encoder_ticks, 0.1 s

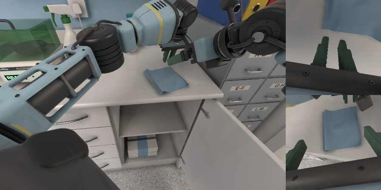R joints 129 4 -75 78 -99 53 13, 593 184 1026, 35 72 -59, 90 -44 0, 110. L joints 132 20 -88 38 72 -92 73, 741 328 924, 20 28 -94, -83 56 -1, 19. Torso joints 296. Head 39 41. Camera 213 53 1205, 58 47 -66, 63 -78 0
3513,2088,1193,2932,916,2654,2199,110,3546,2275,1047,2480,2865,999,2875,19,296,2491,2517

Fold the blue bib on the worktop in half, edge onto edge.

3513,2088,1193,2933,916,2654,2199,110,3541,2271,1048,2474,2862,1008,2872,19,296,2490,2517
